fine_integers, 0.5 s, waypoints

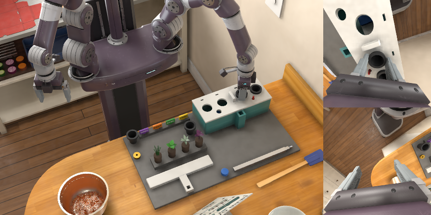R 183 -333 261, 0 0 -100, 42 91 0, 94. L 358 394 122, 0 0 -100, -87 49 0, 49. Base. Camera 1378 -324 1519, -60 21 -77, 38 92 -5
18274,-33296,26104,6729,30664,-63,9400,35806,39438,12213,-15820,27126,47,4869,0,0,0

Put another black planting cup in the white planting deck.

18220,-33334,26099,6728,30663,-47,9400,35789,39357,11882,-15800,27089,57,3875,-5,-5,0
